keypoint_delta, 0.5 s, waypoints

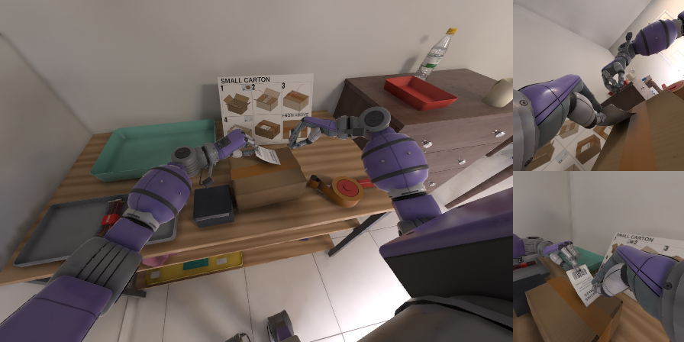R 118 371 425, -63 77 -13, -58 -34 74, 0, tips 15 41 124, 21 51 126, 4 49 125, -13 51 121. L -5 397 431, 66 62 43, -57 78 -26, 0, tips 16 -39 123, 17 -51 125, 6 -45 62, -10 -43 55. Base. Head -22 50. Camera 566, 0 77 64, 100 0 0

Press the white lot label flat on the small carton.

R444534502500501498500501498t500503500i500497499m500499500r500500500 L493526498497504499502497501t501494498i501506498m500500500r500500500 B500500500
